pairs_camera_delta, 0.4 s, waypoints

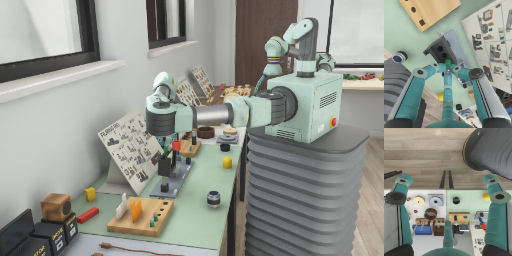R 420 -189 1742, 2 95 30, -68 23 -70, 142, tips 0 -82 147, 71 41 147, -71 41 147. L -105 60 1317, -3 95 32, -98 -10 20, 8, tips 0 10 146, 11 -6 146, -12 -7 146. Base. Camera 670, -2 -95 -30

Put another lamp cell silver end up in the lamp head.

R: position x=+0 y=+0 z=-1 rotation rx=-0.1 ry=+0.1 rz=-0.4 index index_x=+0 index_y=+0 index_z=+0 | L: position x=+0 y=+5 z=+1 grip=-8 thumb thumb_x=+0 thumb_y=-10 thumb_z=-5 index index_x=-14 index_y=+8 index_z=-8 middle middle_x=+12 middle_y=+7 middle_z=-7 | base forward=+0 left=+0 turn_left=+0.0
